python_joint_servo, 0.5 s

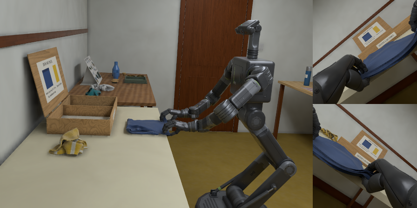R joints 20 34 -59 102 -52 -48 93, 508 -123 824, 71 7 -70, 70 7 71, 0, tips 17 47 118, 20 62 124, 4 62 124, -13 63 122, -28 64 109. L joints 59 34 -112 100 -39 -75 119, 509 102 822, 71 -7 -70, -70 8 -71, 17, tips 16 -34 122, 21 -65 124, 4 -67 124, -13 -66 122, -28 -68 109. Torso joints 324. Base. Camera 730 1899 1447, -8 -97 -24, -100 7 5
right.servo_j([0.345, 0.602, -1.024, 1.777, -0.915, -0.838, 1.620])
right.gripper.move(0.000)
right.move_thumb(0.017, 0.047, 0.118)
right.move_index(0.020, 0.062, 0.124)
right.move_middle(0.004, 0.062, 0.124)
right.move_ring(-0.013, 0.063, 0.122)
right.move_little(-0.028, 0.064, 0.109)
left.servo_j([1.031, 0.592, -1.951, 1.752, -0.675, -1.303, 2.072])
left.gripper.move(0.017)
left.move_thumb(0.016, -0.034, 0.122)
left.move_index(0.021, -0.065, 0.124)
left.move_middle(0.004, -0.067, 0.124)
left.move_ring(-0.013, -0.066, 0.122)
left.move_little(-0.028, -0.068, 0.109)
torso.move(0.324)
base.move(0.000, 0.000, 0.000)

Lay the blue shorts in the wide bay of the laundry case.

right.servo_j([0.346, 0.600, -1.024, 1.775, -0.909, -0.838, 1.615])
right.gripper.move(0.008)
right.move_thumb(0.016, 0.037, 0.122)
right.move_index(0.021, 0.060, 0.124)
right.move_middle(0.005, 0.061, 0.124)
right.move_ring(-0.013, 0.059, 0.122)
right.move_little(-0.028, 0.060, 0.109)
left.servo_j([1.032, 0.592, -1.950, 1.751, -0.673, -1.300, 2.072])
left.gripper.move(0.001)
left.move_thumb(0.016, -0.041, 0.122)
left.move_index(0.021, -0.057, 0.124)
left.move_middle(0.004, -0.061, 0.124)
left.move_ring(-0.013, -0.059, 0.122)
left.move_little(-0.028, -0.061, 0.109)
